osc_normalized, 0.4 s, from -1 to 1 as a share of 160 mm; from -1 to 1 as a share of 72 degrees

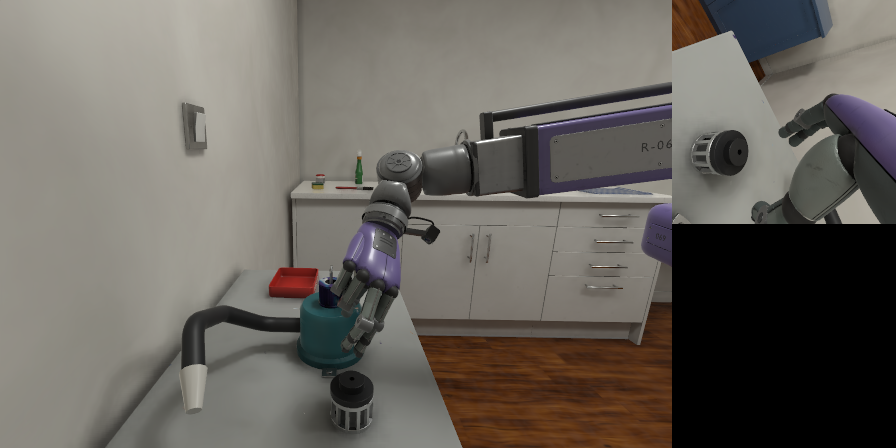R 612 179 129, 45 12 -88, -27 96 0, 70, tips 14 5 122, 24 90 122, 7 90 123, -8 30 76, -17 31 67. Base. Camera 548 565 361, 21 -95 -23, -98 -22 1

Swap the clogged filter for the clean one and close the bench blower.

[0.185, -0.404, 0.276, 0.001, -0.015, -0.070, -0.50, 0.006, -0.001, 0.000, 0.000, 0.000, 0.000, 0.000, 0.000, 0.000, 0.000, 0.003, 0.009, -0.001, 0.002, -0.003, 0.000, 0.000, 0.000]
